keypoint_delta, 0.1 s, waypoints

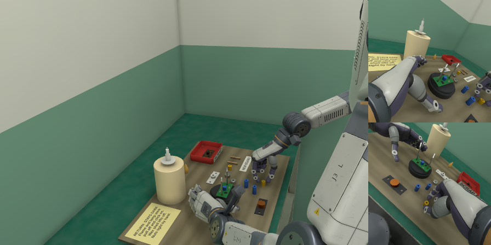R 233 664 905, -3 98 -20, -99 0 15, 9, tips 15 29 124, 16 64 126, 6 43 74, -10 40 66, -22 39 60. L 63 647 797, 37 50 78, 83 20 -52, 96, tips 15 24 116, 21 -118 116, 5 -119 118, -12 -119 114, -28 -115 94. Base. Camera 696, -3 43 90, 100 6 0

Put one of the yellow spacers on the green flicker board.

R500506500495500501505500499t500503501i500494500m500500500r500500499l500500500 L499500500501500499503500501t500500500i500500500m500500500r500500499l500500500 B500500500
